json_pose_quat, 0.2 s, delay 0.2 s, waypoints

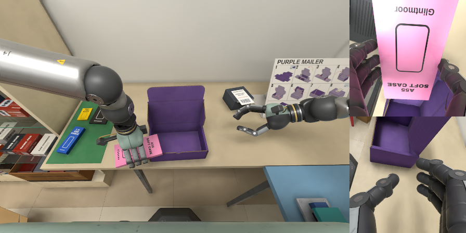R 456 -253 170, 19 83 -53, 90 7 43, 26, tips 0 -22 145, 23 21 147, 0 21 147, -23 21 147. L 370 140 111, 1 0 -100, 96 29 1, 85, tips 0 55 145, 23 -52 148, 0 -48 147, -23 -47 146. Base. Head 0 50. Camera 131 -1 593, 64 0 -77, 0 -100 0
{"right": {"position": [0.456, -0.253, 0.170], "rotation": [0.192, -0.517, -0.706, -0.444], "gripper": 0.026, "thumb": [0.000, -0.022, 0.145], "index": [0.023, 0.021, 0.147], "middle": [0.000, 0.021, 0.147], "ring": [-0.023, 0.021, 0.147]}, "left": {"position": [0.370, 0.140, 0.111], "rotation": [0.003, 0.598, 0.802, 0.005], "gripper": 0.085, "thumb": [0.000, 0.055, 0.145], "index": [0.023, -0.052, 0.148], "middle": [0.000, -0.048, 0.147], "ring": [-0.023, -0.047, 0.146]}, "base": [0.000, 0.000, 0.000], "head": [-0.001, 0.872]}

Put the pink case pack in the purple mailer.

{"right": {"rotation": [0.191, -0.516, -0.707, -0.444], "middle": [0.000, 0.020, 0.146]}, "left": {"position": [0.380, 0.040, 0.111], "rotation": [0.004, 0.667, 0.745, 0.003], "gripper": 0.070, "thumb": [0.000, 0.044, 0.146], "middle": [0.000, -0.041, 0.147], "ring": [-0.023, -0.036, 0.146]}, "base": [-0.001, 0.000, 0.000]}
